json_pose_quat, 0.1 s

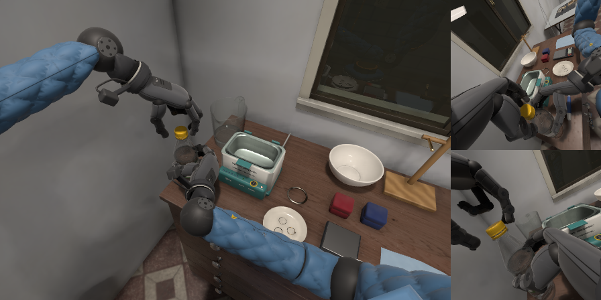R 566 -34 895, 81 44 -40, 48 -88 0, 55, tips 16 10 124, 27 81 125, 6 83 125, -16 79 121. L 566 -24 998, 0 0 -100, 0 100 0, 46, tips 17 -15 123, 26 -78 124, 6 -78 124, -13 -40 67. Camera 137 -21 1359, 67 -18 -72, -26 -96 0
{"right": {"position": [0.566, -0.034, 0.895], "rotation": [0.135, -0.810, -0.206, -0.531], "gripper": 0.055, "thumb": [0.016, 0.010, 0.124], "index": [0.027, 0.081, 0.125], "middle": [0.006, 0.083, 0.125], "ring": [-0.016, 0.079, 0.121]}, "left": {"position": [0.566, -0.024, 0.998], "rotation": [0.000, 0.000, 1.000, 0.000], "gripper": 0.046, "thumb": [0.017, -0.015, 0.123], "index": [0.026, -0.078, 0.124], "middle": [0.006, -0.078, 0.124], "ring": [-0.013, -0.040, 0.067]}}

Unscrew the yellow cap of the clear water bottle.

{"right": {"rotation": [0.136, -0.810, -0.206, -0.531], "gripper": 0.041, "thumb": [0.021, 0.061, 0.107], "index": [0.025, 0.053, 0.119], "middle": [0.006, 0.067, 0.121], "ring": [-0.015, 0.073, 0.120]}, "left": {"position": [0.568, -0.024, 0.998], "gripper": 0.039, "thumb": [0.017, -0.020, 0.123], "index": [0.026, -0.073, 0.124], "middle": [0.006, -0.073, 0.124], "ring": [-0.013, -0.039, 0.067]}}
